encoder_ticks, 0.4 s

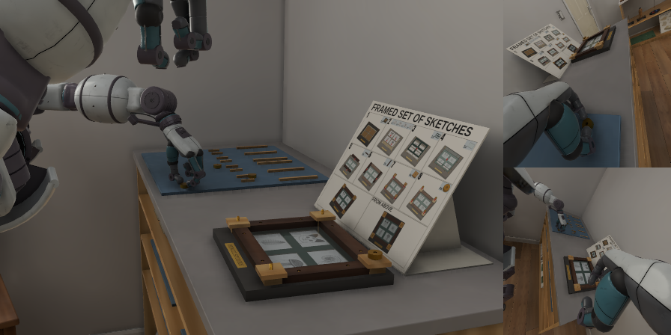R joints 140 98 -44 120 132 -103 -4, 342 -444 384, 0 0 -100, 71 71 0, 16, tips 24 32 133, 26 84 135, 8 55 93. L joints 129 86 -93 128 104 -54 -23, 563 303 16, 1 -1 -100, -49 87 -2, 7, tips 24 -38 134, 26 -78 136, 9 -54 93. Torso joints 282. Base. Camera 167 -1109 427, 38 89 -24, 92 -39 0
3639,3165,1547,3412,3550,877,2005,16,24,32,133,26,84,135,8,55,93,3512,3023,989,3502,3226,1436,1788,7,24,-38,134,26,-78,136,9,-54,93,282,0,0,2048

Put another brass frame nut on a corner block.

3639,3164,1547,3412,3550,877,2006,16,24,32,133,26,84,135,9,55,93,3512,3023,989,3502,3226,1437,1787,9,25,-35,132,27,-74,134,9,-54,89,282,0,0,2048
